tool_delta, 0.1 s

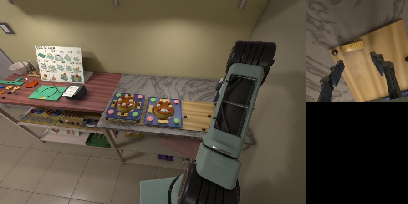R 429 616 561, -1 100 -1, -24 -1 -97, 78. Base. Camera 695, 0 72 69, 100 0 0

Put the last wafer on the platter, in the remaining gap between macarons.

R527493512501500501500 B500500500
